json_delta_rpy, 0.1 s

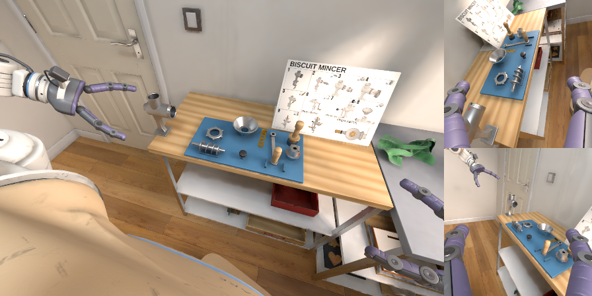R 319 -122 304, 22 97 -7, 97 -21 9, 126, tips 0 -74 146, 0 74 147. L 257 468 299, 63 -60 -50, -77 -54 -32, 126, tips 0 75 146, 0 -74 147. Base. Head 34 49. Camera 83 45 584, 55 37 -75, 56 -83 0

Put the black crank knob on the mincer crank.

{"right": {"position": {"x": -0.5, "y": -0.4, "z": 0.0}}, "left": {"position": {"x": 6.8, "y": -4.5, "z": -4.9}, "rotation": {"roll": -0.6, "pitch": -0.1, "yaw": -1.0}, "grip": 0.87, "thumb": {"thumb_x": 0.0, "thumb_y": -6.0, "thumb_z": 0.0}, "index": {"index_x": 0.0, "index_y": 6.0, "index_z": 0.0}}}
